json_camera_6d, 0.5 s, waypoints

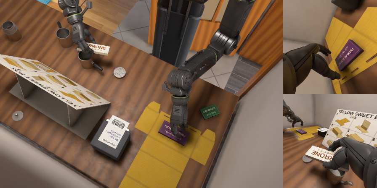R -210 -204 1021, 51 53 67, -16 83 -53, 37, tips 12 16 104, 19 65 105, 6 65 105, -8 36 47, -18 35 42. L 156 127 941, 39 59 71, 41 -80 44, 69, tips 13 1 105, 20 -80 105, 6 -80 105, -8 -34 55, -18 -32 50. Base. Camera 1758, 3 -42 -91
{"right": {"position": [-0.210, -0.204, 1.021], "rotation": [0.844, -0.164, -0.510, -0.162, 0.829, -0.535], "gripper": 0.037, "thumb": [0.012, 0.016, 0.104], "index": [0.019, 0.065, 0.105], "middle": [0.006, 0.065, 0.105], "ring": [-0.008, 0.036, 0.047], "little": [-0.018, 0.035, 0.042]}, "left": {"position": [0.156, 0.127, 0.941], "rotation": [-0.825, -0.125, 0.552, 0.414, -0.798, 0.437], "gripper": 0.069, "thumb": [0.013, 0.001, 0.105], "index": [0.020, -0.080, 0.105], "middle": [0.006, -0.080, 0.105], "ring": [-0.008, -0.034, 0.055], "little": [-0.018, -0.032, 0.050]}, "base": [0.000, 0.000, 0.000]}

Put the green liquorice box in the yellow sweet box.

{"right": {"position": [-0.210, -0.204, 1.021], "rotation": [0.846, -0.163, -0.508, -0.162, 0.829, -0.535], "gripper": 0.022, "thumb": [0.014, 0.037, 0.100], "index": [0.018, 0.053, 0.103], "middle": [0.005, 0.056, 0.102], "ring": [-0.008, 0.035, 0.047], "little": [-0.018, 0.034, 0.043]}, "left": {"position": [0.231, 0.082, 0.946], "rotation": [-0.997, -0.067, -0.025, 0.043, -0.840, 0.541], "gripper": 0.070, "thumb": [0.013, 0.002, 0.105], "index": [0.020, -0.080, 0.105], "middle": [0.006, -0.080, 0.105], "ring": [-0.008, -0.034, 0.055], "little": [-0.017, -0.033, 0.051]}, "base": [0.000, 0.000, 0.000]}
